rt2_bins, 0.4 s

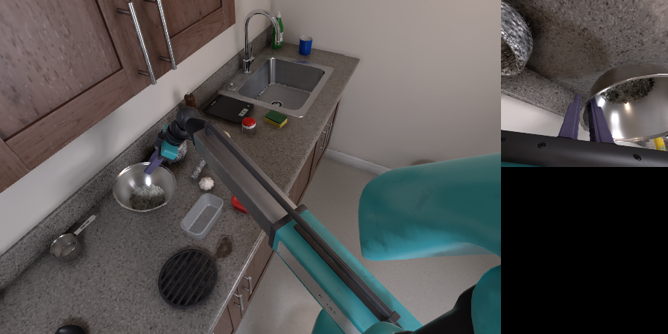R 307 912 130, -38 53 -75, -81 -59 -1, 15. Camera -113 264 875, 59 33 -74, 47 -88 -2

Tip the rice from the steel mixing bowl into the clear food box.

0 118 134 142 153 118 178 255
